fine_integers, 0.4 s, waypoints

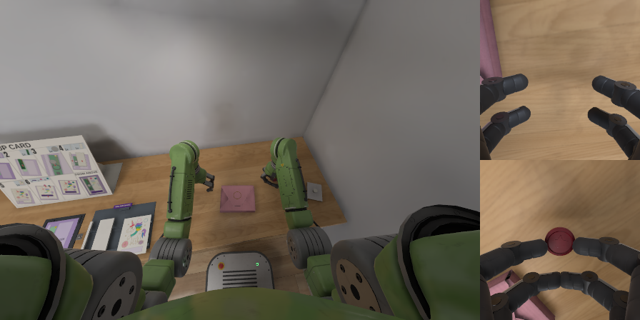R 455 -175 49, -1 -1 -100, -53 -85 1, 22, tips 18 -18 131, 18 19 131, -18 6 130, -18 -6 130. L 434 165 69, 0 0 -100, 4 100 0, 60, tips 19 38 138, 18 -38 138, -18 -39 138, -18 38 139. Base. Head -2 55. Camera 105 -3 745, 57 -2 -82, -4 -100 0
45454,-17533,4874,30144,-8599,-52,2169,1762,-1826,13114,1842,1943,13150,-1842,582,12977,-1842,-573,12971,43431,16531,6863,-624,-31377,28,6013,1853,3777,13844,1842,-3836,13848,-1842,-3851,13817,-1842,3788,13876,0,0,0,-433,9591

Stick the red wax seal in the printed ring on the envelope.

42374,-5585,4623,30200,-8611,-26,713,1800,-781,12543,1642,244,12250,-1842,-578,12228,-1842,663,12170,43431,16531,6866,-624,-31373,42,6016,1852,3788,13846,1842,-3859,13853,-1842,-3858,13809,-1842,3780,13884,-13,2,1,-433,9568
